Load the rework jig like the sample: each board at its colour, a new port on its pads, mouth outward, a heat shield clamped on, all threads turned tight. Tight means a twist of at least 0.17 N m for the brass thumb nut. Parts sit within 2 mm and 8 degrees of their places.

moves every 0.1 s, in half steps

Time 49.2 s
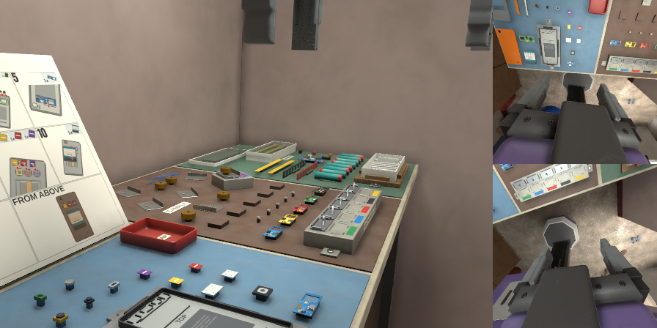C512 R592486426500600500551500586094e665461455 L512491363500600500551500586094e539434284

hold
B501500496
B504500485
B509500468
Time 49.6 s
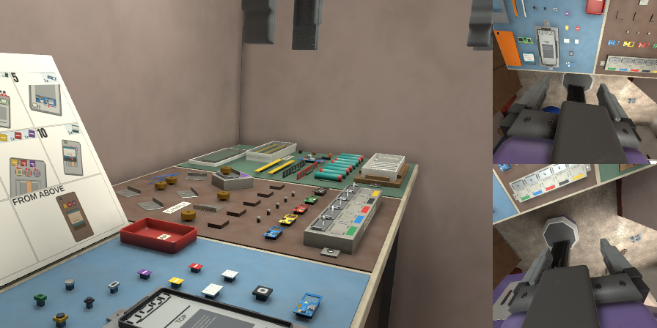C512 R593486426500600500552500585094e667461454 L512491365500600500552500585094e538434286

L500500504 B513499453
R501502506 B516499441
B518499433
L502500504 B520499428
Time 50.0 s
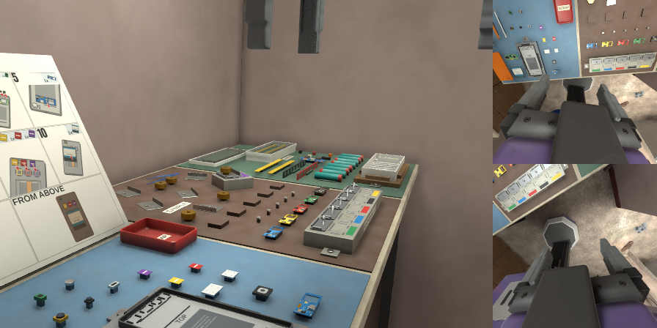C512 R607486437500600500567500574094e681462451 L515491392500600500567500574094e528434306

B520499426
R502500499 B520499427
B518499433
B516499442
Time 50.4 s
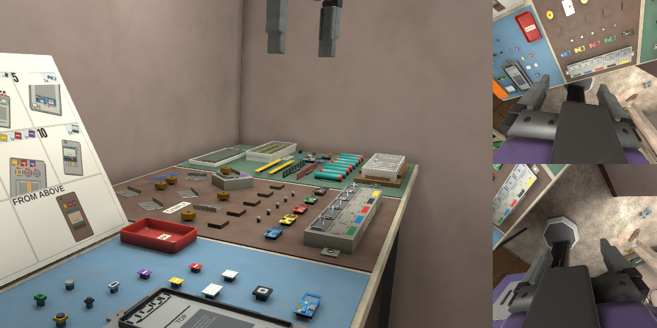C512 R623486445500600500581500559094e700462443 L524491420500600500581500559094e519434333

B512499454
R498498496 L499498494 B508499469
B504500485
R496498496 L496498493
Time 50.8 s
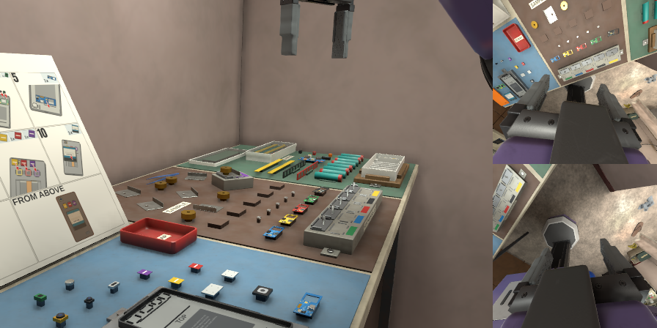C512 R630486447500600500585500552094e708462438 L529491430500600500585500552094e517434347

R496498497
hold
hold
hold
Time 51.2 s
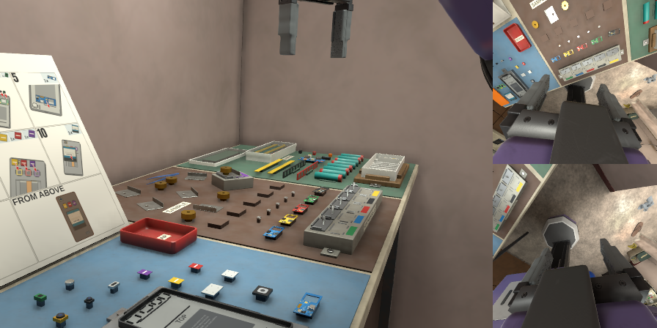C512 R630486446500600500585500552094e707461438 L529491429500600500585500552094e517434346

hold
hold
L500510504500498500462
L505524513500494500500
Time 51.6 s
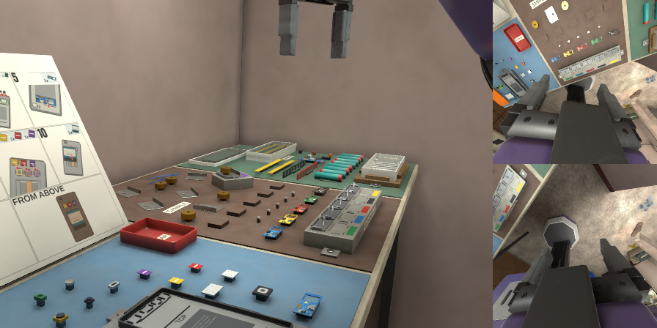C512 R630486446500600500585500552094e707461438 L529491429500600500585500553079e517434346

L509548527500486500500
L512572541500478500500
L516594555500468500500e514522563
L518610563500458500500e517530574
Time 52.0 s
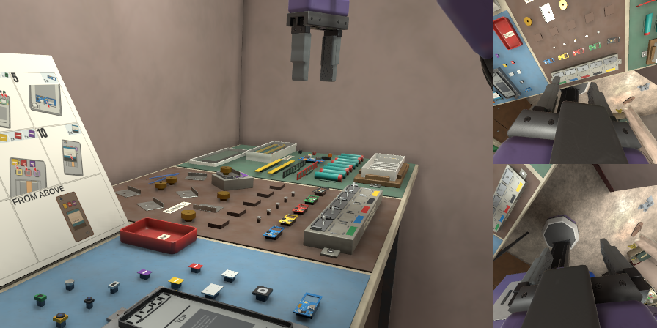C512 R630486446500600500585500552094e707461438 L531503436500600499578500563056e518436352

L519620569500450500500e523536580
L520624571502448499500e529542584
L520624571503448501500e532548585
L522622570503450501500
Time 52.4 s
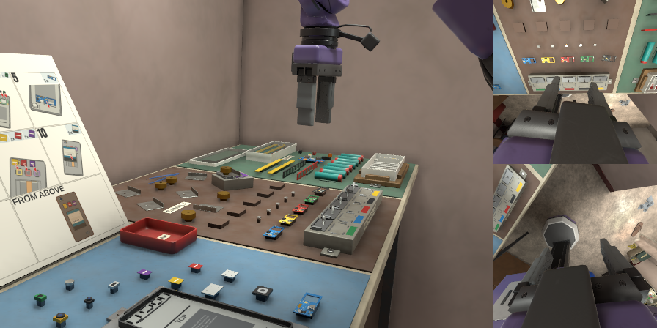C512 R630486446500600500585500552094e707461438 L534522447500600499557501582056e522442366

L520616562503458501500
L515610553502468499500
L509604536
L506598521
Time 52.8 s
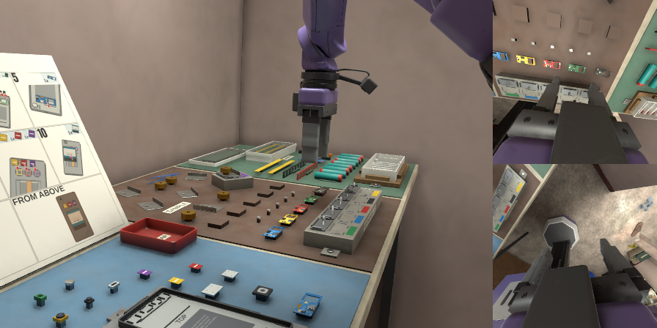C512 R630486447500600500585500552094e707461438 L536540455500600499542501591056e527451377

L503592510503496501500e499546530
L502584504
L500568500
L500550500
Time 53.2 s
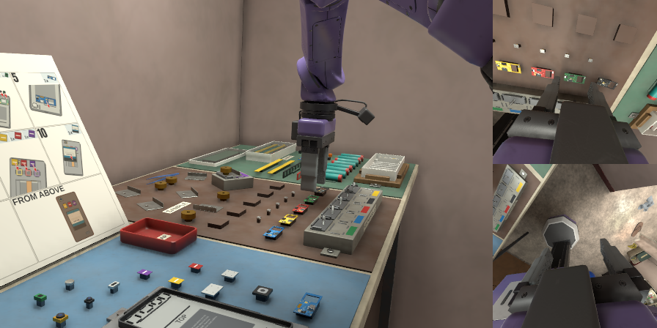C512 R630486446500600500585500552094e707461438 L537553455500600500541500591056e527458381

L500530500
L500518500
hold
hold
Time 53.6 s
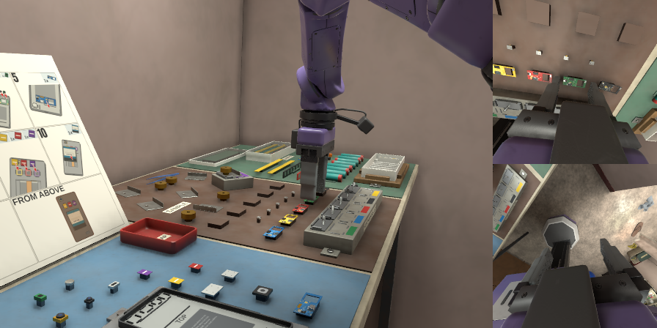C512 R630486446500600500585500552094e707461438 L537556455500600500541500591056e527460382

L500502500
hold
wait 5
L500504500
L501508497
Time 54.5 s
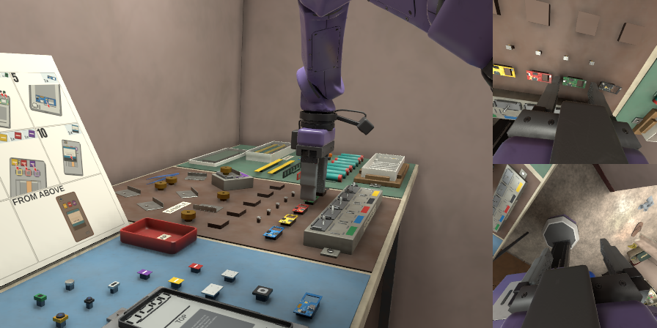C512 R630486446500600500585500552094e707461438 L537556455500600500541500591056e527460383

L501510497
L499510498
hold
L500504500
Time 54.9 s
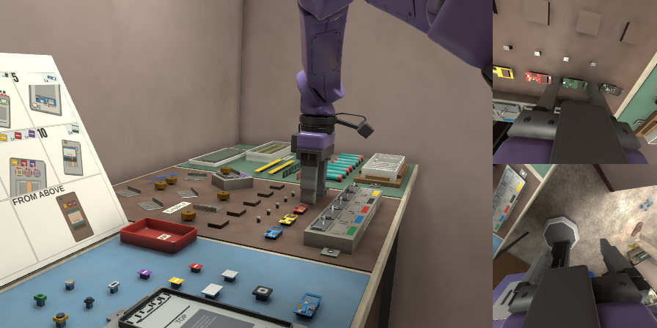C512 R630486446500600500585500552094e707461438 L537558455500600500541500591056e527461383

hold
L500500500500502500485
hold
L500500500
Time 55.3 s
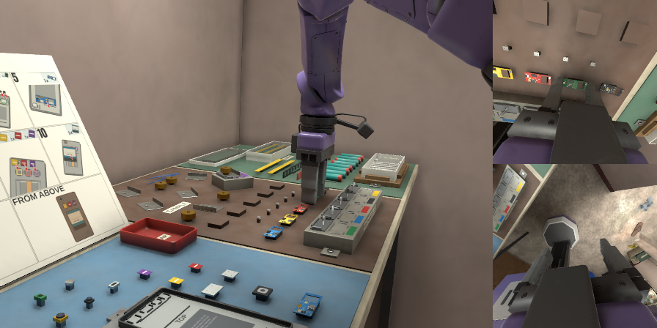C512 R630486446500600500585500552094e707461438 L537558455500600500542500591045e527461383

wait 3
L500488500
L499474498
L499454494
L501442484
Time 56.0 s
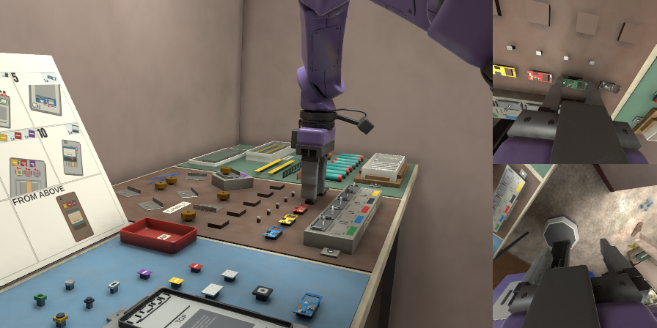C512 R630486447500600500585500552094e707461438 L537556455500600500542500591045e527459382

L503446461e486452464
L504460433e479442450
L506478401e474434435
L507490376e475430423
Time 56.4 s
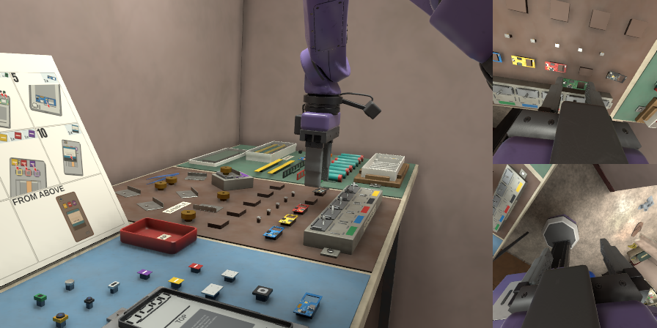C512 R630486447500600500585500552094e707461438 L537548449500600501542500591045e525450375

L509496361e478430417
L508498355497498499500e481436413
L509500352e485440411
L508502355e490448413
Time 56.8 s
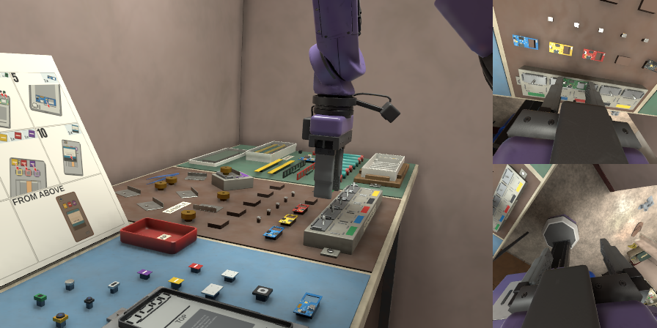C512 R630486446500600500585500552094e707461438 L538547425500600501542499591045e521439361

L509506370e493458423
L506510392
L504516424
L502522454
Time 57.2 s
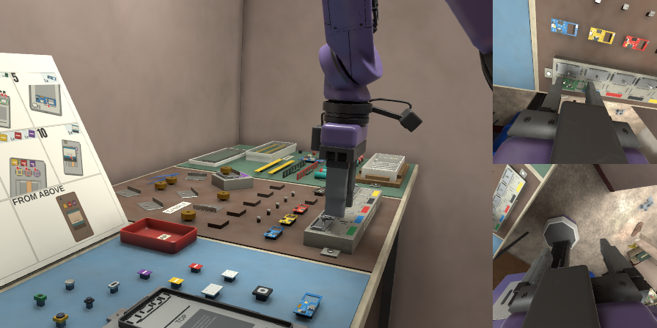C512 R630486446500600500585500552094e707461438 L539548406500600500541500591045e521433350

L501522479
L501516493
L501510497
hold
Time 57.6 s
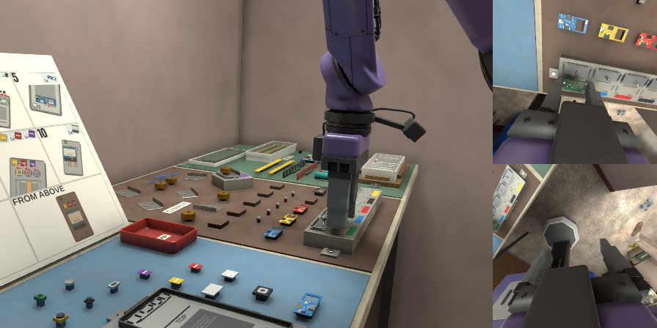C512 R630486447500600500585500552094e707461438 L539551404500600500541500591045e521433351

hold
hold
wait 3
L500506500
L500510500
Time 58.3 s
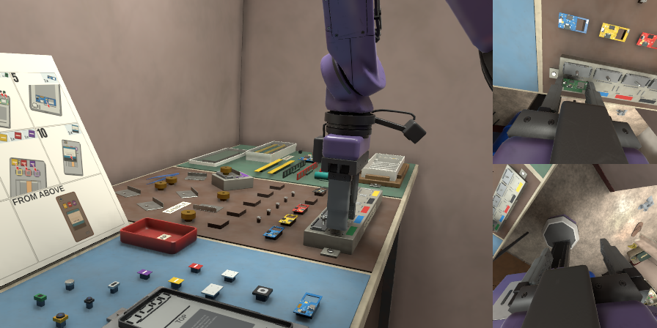C512 R630486446500600500585500552094e707461438 L539551404500600500541500591045e521433351

L499512498
L500510500
hold
L500504500
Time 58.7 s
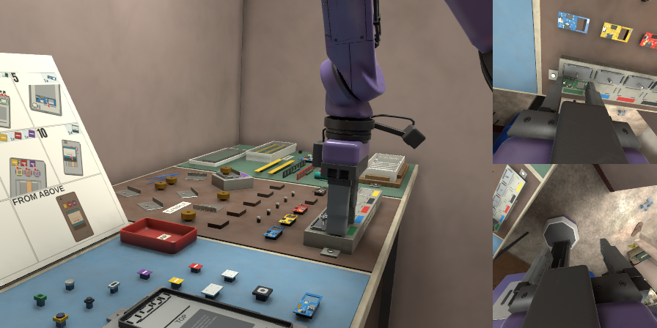C512 R630486446500600500585500552094e707461438 L539553404500600500541500591045e521434353

hold
hold
L500502500500502500510
L500502500500502500503
hold
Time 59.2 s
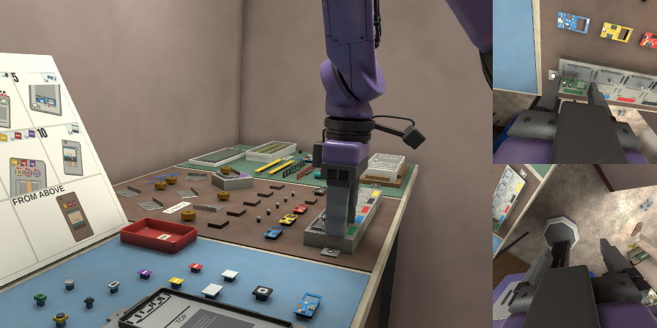C512 R630486446500600500585500552094e707461438 L539553404500600500542500591055e521434353

L500498500500500500500
L500494500
L500484500
L499474498
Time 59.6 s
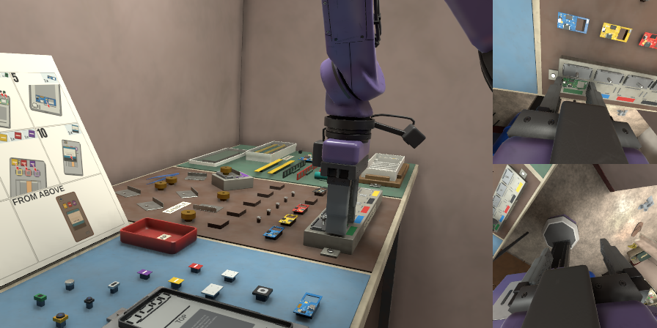C512 R630486447500600500585500552094e707461438 L539552404500600500542500591048e521434352

L487468502
L471468505
L439476513e465510471
L412486520500500500508e451522473
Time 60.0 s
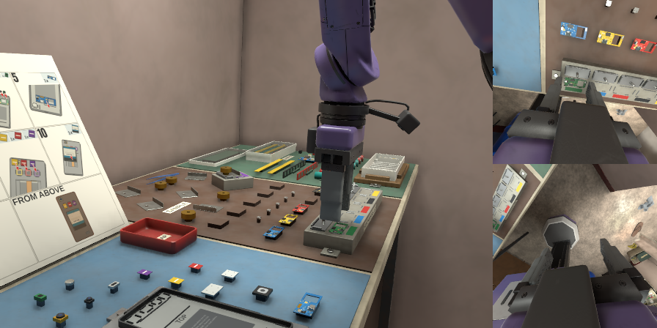C512 R630486446500600500585500552094e707461438 L536548404500600500542500591048e519433348

L393496523e447532480
L393506523e451534487
L415522518
L441538512
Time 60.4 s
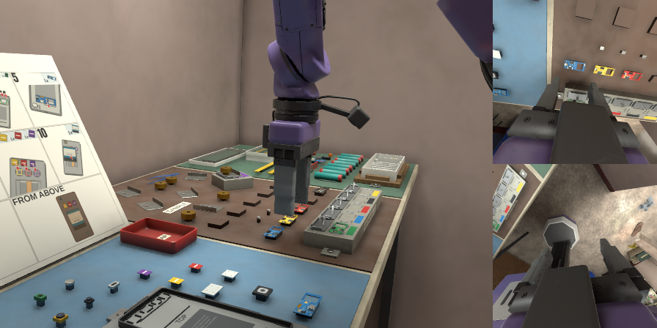C512 R629486446500600500585500552094e707461438 L521547408501600500542500591056e511438345

L467544505
L486540503
L496528502
L500518500
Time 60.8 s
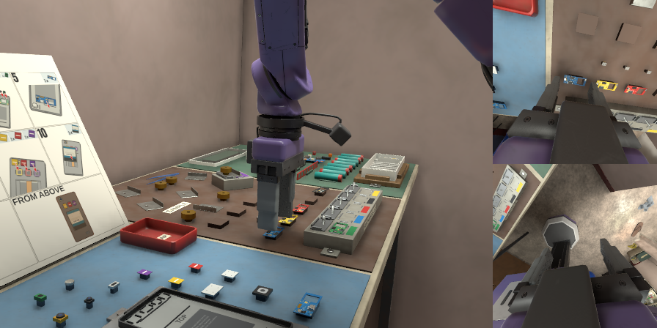C512 R630486446500600500585500552094e707461438 L516554409500600500542500591056e509441348

L500510500
hold
hold
hold
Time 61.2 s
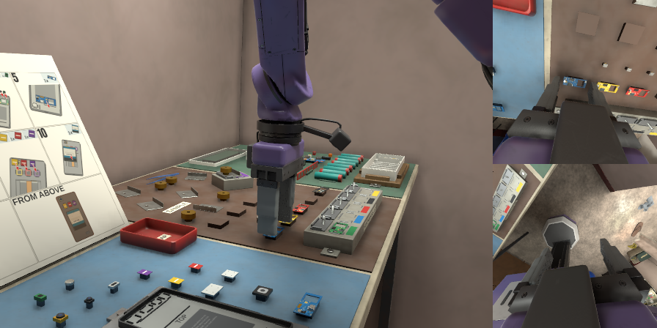C512 R630486446500600500585500552094e707461438 L516556409500600500542500591056e509442349

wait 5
L500506500
L500510500
L500512500
L502510499
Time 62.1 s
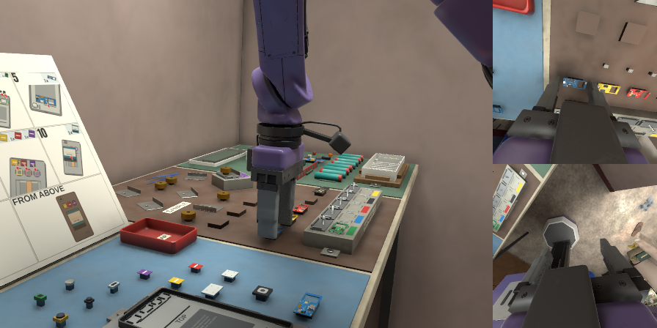C512 R630486446500600500585500552094e707461438 L516557409500600500542500591056e509442350

hold
L502504499
L500502500
hold
hold
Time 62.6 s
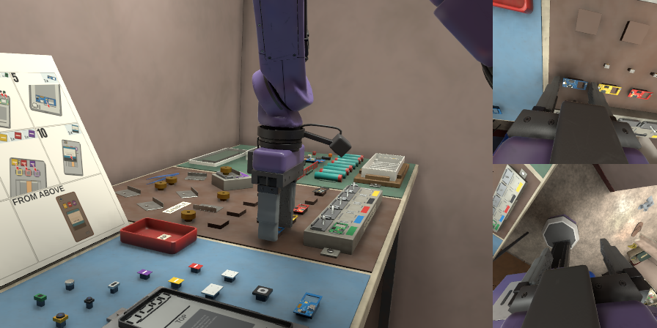C512 R630486446500600500585500552094e707461438 L516558409500600500542500591056e509443351

L500500500500500500485
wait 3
L500500500500500500496
hold
hold
L500486500
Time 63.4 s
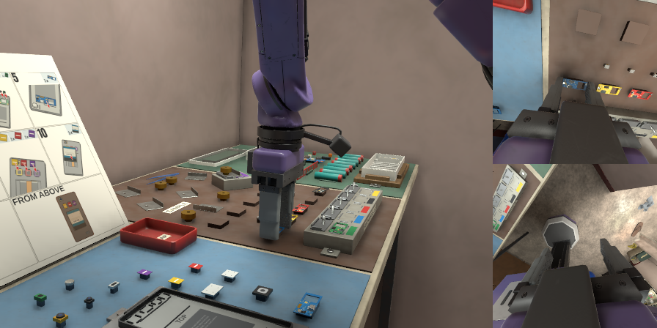C512 R630486446500600500585500552094e707461438 L516558409500600500542500591045e509443351

L500472500e499492480
L504452500e503484471
L515440504e508478471
L541446511e521474489
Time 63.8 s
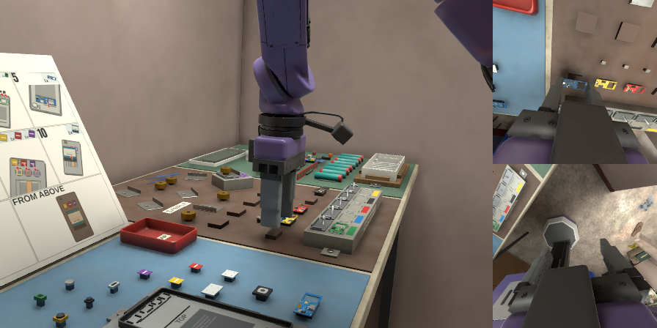C512 R630486446500600500585500552094e707461438 L516553409500600500542500591045e510440347

L573462519e534474514
L603480527e549478540
L622492533e559482555
L622502533e561488559
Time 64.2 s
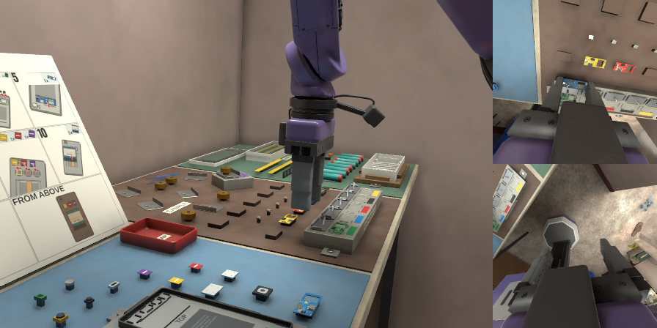C512 R630486446500600500585500552094e707461438 L530547413500600500542500591045e516436351

L608508528e555494555
L577518519
L548524511
L523522506
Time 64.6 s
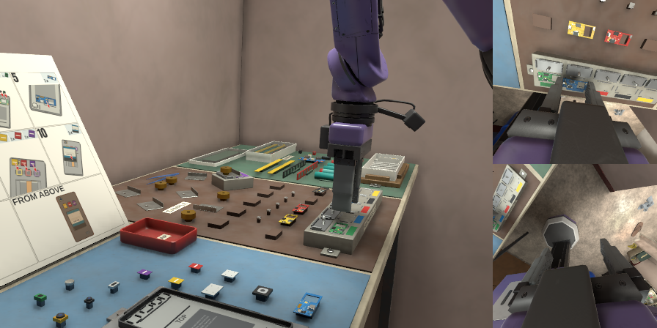C512 R630486446500600500585500552094e707461438 L544549416500600500542500591045e524436359

L510516502
L503510501
hold
hold
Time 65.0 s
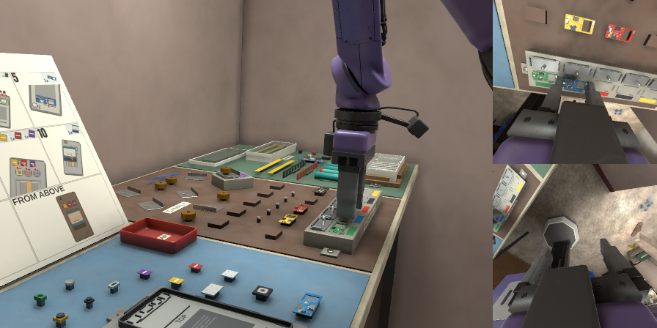C512 R630486446500600500585500552094e707461438 L545551417500600500542500591045e525437361

hold
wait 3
L500504500
L500508500
L500512500
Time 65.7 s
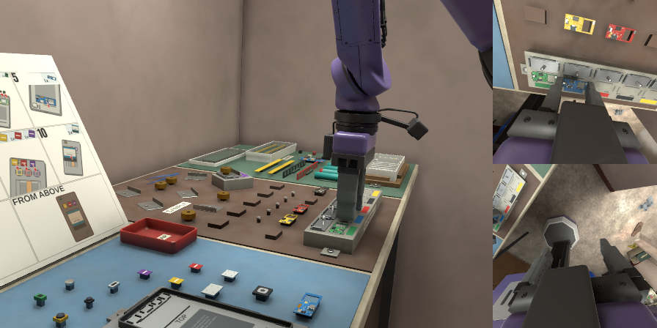C512 R630486446500600500585500552094e707461438 L545552417500600500542500591045e525437362

L500510500
hold
hold
L499502498
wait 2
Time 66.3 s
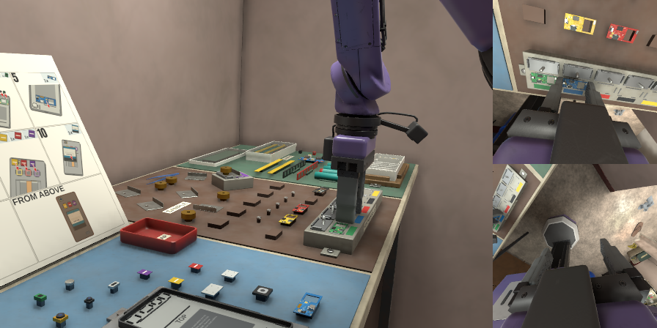C512 R630486446500600500585500552094e707461438 L545553417500600500542500591045e525437362

hold
L500500500500502500510
L500500500500502500503
L499500498
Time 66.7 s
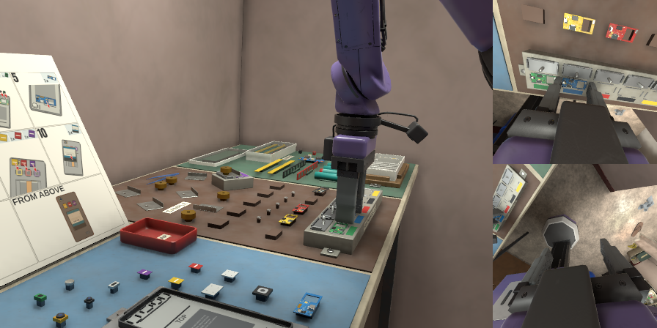C512 R630486447500600500585500552094e707461438 L545553417500600500542500591050e525437362

L499498498
L500490500
L500478500
L495468507
